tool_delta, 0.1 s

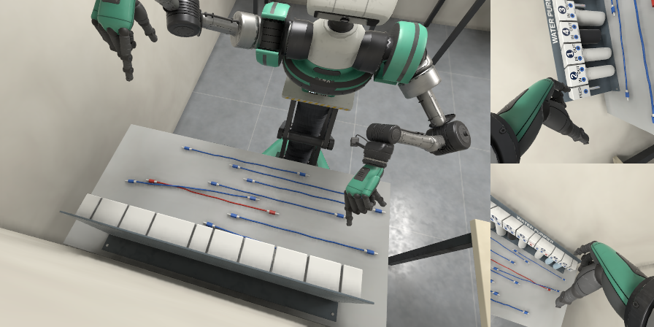R -225 377 448, -1 100 0, -26 0 -96, 72, tips 15 -12 123, 15 105 124, 6 44 74, -10 40 66, -21 39 60. L 318 720 210, 36 65 -67, 89 -2 46, 71, tips 15 12 123, 15 -104 124, 6 -43 74, -10 -40 67, -21 -39 60. Base. Camera 1022, -2 89 45, 100 2 0

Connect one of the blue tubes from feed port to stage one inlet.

R505519519500493497501t500500500i500500500m500500500r500500500l500500500 L500500501500500500501t500500500i501498500m500500500r500500500l500500500 B500500500
